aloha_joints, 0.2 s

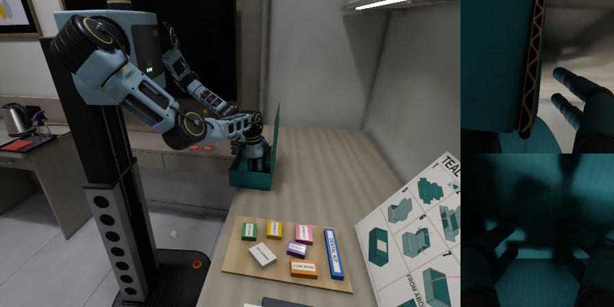R joints 38 -7 -67 59 23 -80 -21, 448 65 870, 16 -2 -99, 15 99 0, 50, tips 19 -33 131, 19 34 131, -19 33 131, -19 -33 131. L joints 2 49 -43 106 3 -36 -36, 470 210 893, 68 -19 -70, 18 98 -9, 41, tips 19 26 131, 19 -32 131, -19 -26 131, -19 26 131. Torso joints 864. Base. Camera 420 -767 1389, -9 88 -46, 100 8 -2
[0.030, 0.847, -0.751, 1.852, 0.057, -0.631, -0.622, 0.37, 0.019, 0.026, 0.131, 0.019, -0.032, 0.131, -0.019, -0.026, 0.131, -0.019, 0.026, 0.131, 0.661, -0.120, -1.167, 1.038, 0.409, -1.391, -0.374, 0.45, 0.019, -0.033, 0.131, 0.019, 0.034, 0.131, -0.019, 0.033, 0.131, -0.019, -0.033, 0.131, 0.864, 0.000, 0.000, 0.000]

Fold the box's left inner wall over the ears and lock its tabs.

[0.059, 0.881, -0.782, 1.844, 0.114, -0.584, -0.667, 0.32, 0.019, 0.021, 0.131, 0.019, -0.031, 0.131, -0.019, -0.021, 0.131, -0.019, 0.021, 0.131, 0.653, -0.122, -1.175, 1.020, 0.398, -1.367, -0.365, 0.52, 0.019, -0.036, 0.133, 0.019, 0.039, 0.132, -0.019, 0.034, 0.131, -0.019, -0.033, 0.132, 0.863, 0.000, 0.000, 0.000]
